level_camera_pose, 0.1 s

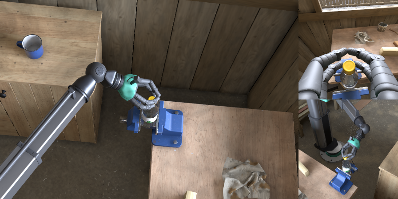R 133 1505 691, 87 46 -16, -18 0 -98, 0, tips 18 -8 143, 18 5 142, -18 21 147, -18 -19 146. Camera 2679, 7 91 41, 100 -7 0
R533876423587546484482500402000t500500500i500500500m500500500r500500500

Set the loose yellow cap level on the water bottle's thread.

R533876423588546488486500401024t500484503i500517504m500501498r500497500
